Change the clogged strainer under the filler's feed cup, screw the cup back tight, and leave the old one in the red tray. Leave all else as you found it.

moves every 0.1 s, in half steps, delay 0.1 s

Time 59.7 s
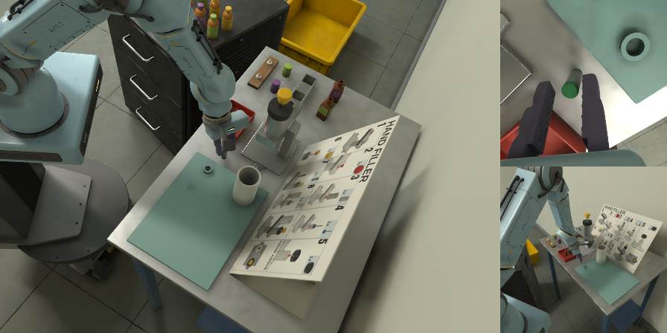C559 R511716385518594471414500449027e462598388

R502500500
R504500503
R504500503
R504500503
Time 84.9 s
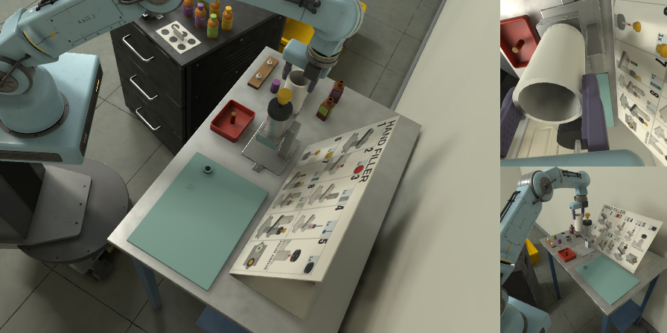C559 R556667403500600500582500443054e476612409

R478500485500610500500
R476500489500610500500
R475500495500612502500
R473500501500612502500
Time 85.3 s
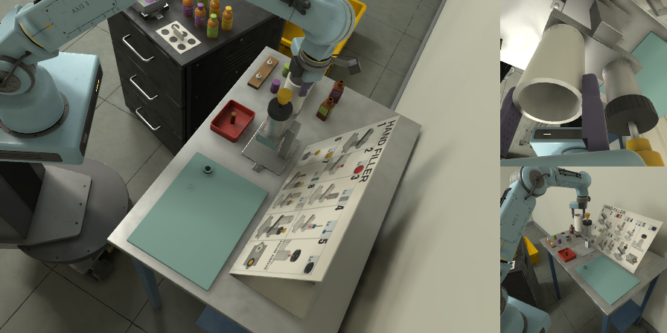C559 R552668400500600500513500401054e472608414

R477500504502602502500
R480500506502586502500
R489500506500556502500e496504532
R493500503500528500500e500506522
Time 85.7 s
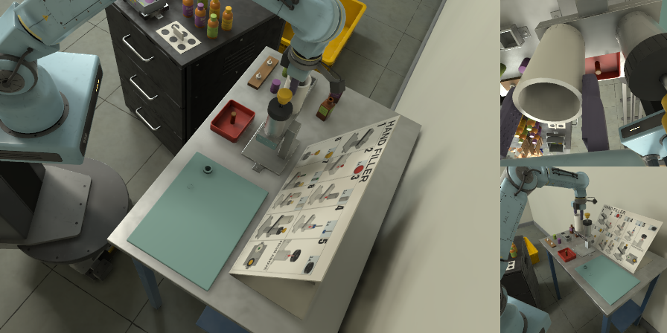C559 R547668401500600500447500415054e469606421

hold
hold
hold
R501500496502486500513e504504501
R504500493500470500500
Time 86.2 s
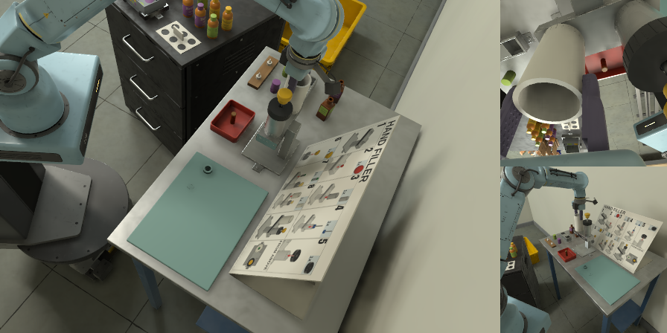C559 R547668401500600500441500419054e469607424

R513500488500438500500
R519500486500406500500
R525500489500394500500
R528500493500392500500
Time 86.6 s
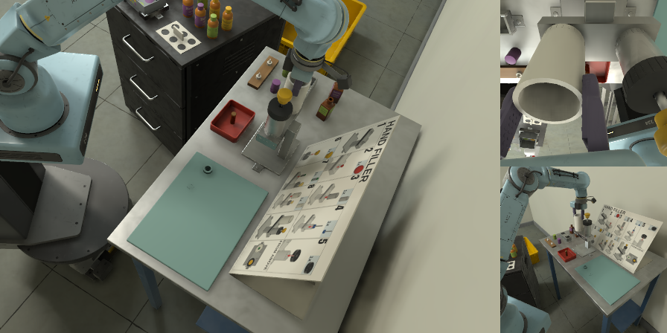C559 R550668400500600501481501402054e471608420

R529500508500390500500
R525500515500392500500
R523500517500392500500
R520500520500392500500
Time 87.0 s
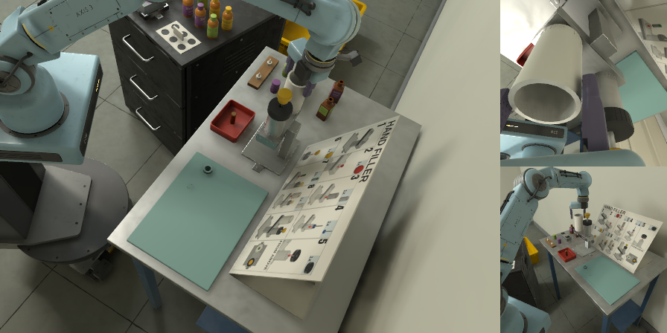C559 R555668400500600500559500419067e475612413

R513500525500392500500
R507500528502394500500
R502498529502390500500
R498500528500392500500
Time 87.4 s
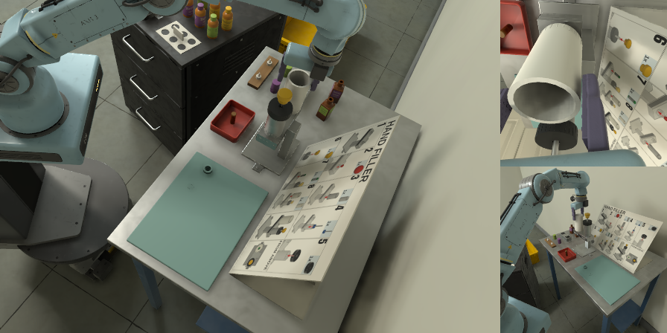C559 R558667405500600501599500487067e477615410

R492500529500392498500
R485500525500394498500
R481500523500390500500
R478498518500394500500
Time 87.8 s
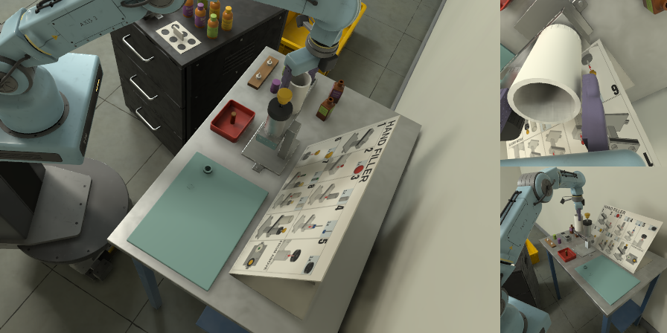C559 R557668411500600501577499564067e475612409

R473500513500392500500
R473498505500394498500
R471500500500394500500
R473500494500394500500
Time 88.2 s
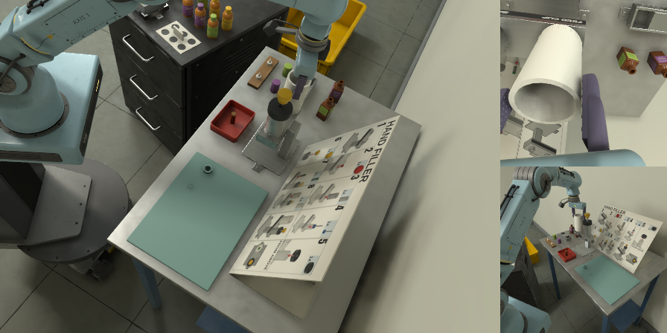C559 R551667414500600501506499600067e471606406

R473500491500392500500
R476500485500394498500
R480500480500392498500
R482500476500394500500
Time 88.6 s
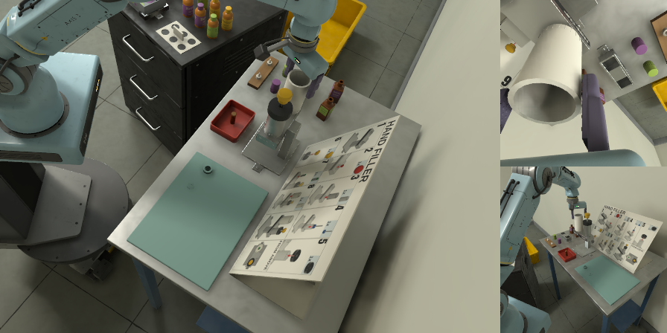C559 R546668412500600501432500573067e466601400

R489500473500394500500
R495500474500398500500
R502498472500398500500
R505500475500402500500
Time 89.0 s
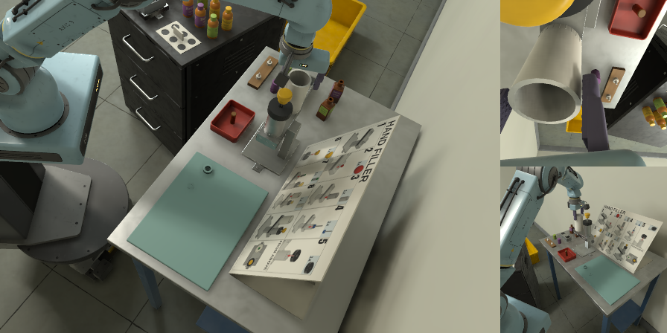C559 R543667407500600500400500502067e465599393

R509502475500402498500e508516459
R513502478502402500500e514532442
R518500481500406500500e520542441
R521500488500416500500e520536463
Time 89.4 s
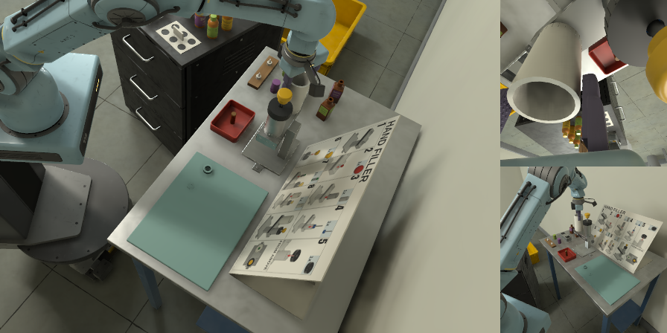C559 R545667402500600500425500434067e466603383

R515500495500440500500e513520488
R506502499500472500500e507508497
hold
R500500500
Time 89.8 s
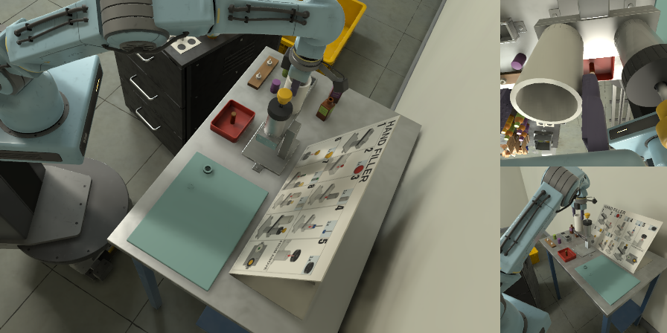C559 R548667400500600500461500408067e469609379

hold
R500500500500504500477
R499500504500510500500
R495500507500532500500
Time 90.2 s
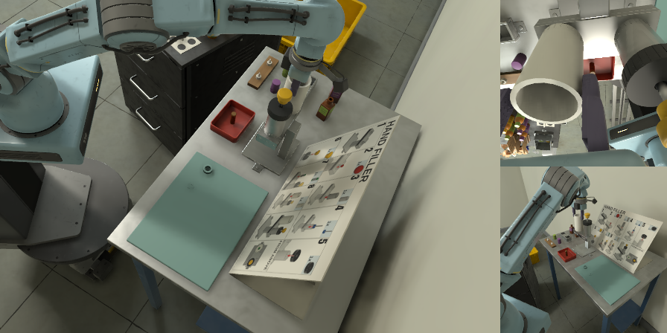C559 R548667400500600500459500409062e469609379

R488500510500564500500
R485500515500584500500e485476524
R486500518500596500500e485468546
R490500520500598500500e489472547
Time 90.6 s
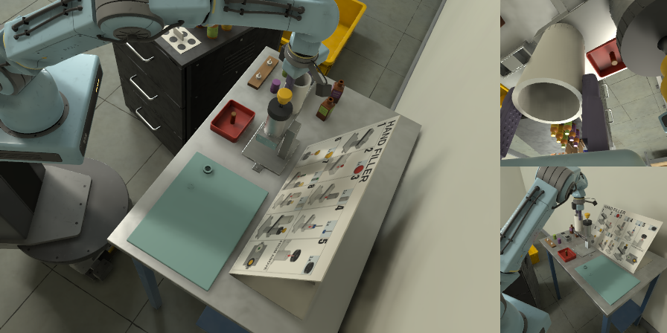C559 R545668402500600500420500439054e467605381

R493500523500598500500
R497500524500600500500
R502500523500602500500
R505500524500604502500
